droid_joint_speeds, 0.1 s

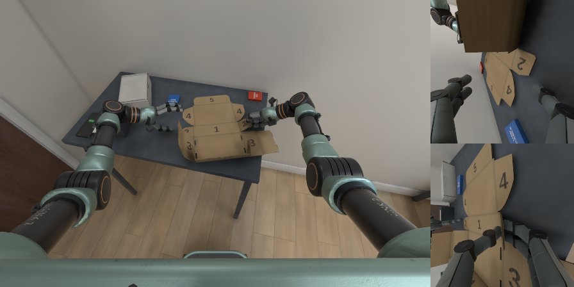R joints 44 8 40 53 -77 77, 678 -148 815, 23 70 -67, 8 -70 -71, 0, tips 0 -7 144, 12 7 146, -12 7 146. L joints 38 13 47 73 -78 -89, 667 172 850, 30 -83 -47, -16 44 -88, 104, tips 0 61 145, 12 -60 147, -12 -61 147. Torso joints 694. Base. Head 0 55. Camera 127 0 1444, 57 0 -82, 0 -100 0

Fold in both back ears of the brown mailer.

[-0.05, 0.00, 0.10, 0.01, 0.00, 0.01, 1.00, 0.000, 0.000, 0.000, 0.000, 0.000, 0.000, 0.000, 0.000, 0.000, 0.00, 0.00, 0.01, 0.00, 0.00, 0.00, 0.17, 0.000, 0.000, 0.000, 0.000, 0.000, 0.000, 0.000, 0.000, 0.000, 0.000, 0.000, 0.000, 0.00, 0.00, 0.00]
